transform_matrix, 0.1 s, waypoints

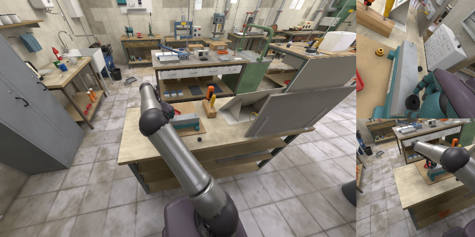R 622 93 152, 1 0 -100, -38 -92 -1, 22, tips 15 21 125, 15 73 125, 7 44 74, -10 40 66, -21 39 60. Base. Camera 24 140 708, 71 -14 -69, -19 -98 0
matrix: 0.923 -0.384 0.011 0.622 -0.384 -0.924 0.001 0.093 0.010 -0.005 -1.000 0.152; gripper: 0.022; thumb: 0.015 0.021 0.125; index: 0.015 0.073 0.125; middle: 0.007 0.044 0.074; ring: -0.010 0.040 0.066; little: -0.021 0.039 0.060
base: 0.000 0.000 0.000

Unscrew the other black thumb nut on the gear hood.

matrix: 0.870 -0.493 0.002 0.621 -0.493 -0.870 -0.001 0.094 0.002 0.000 -1.000 0.151; gripper: 0.014; thumb: 0.015 0.028 0.125; index: 0.015 0.067 0.125; middle: 0.006 0.044 0.073
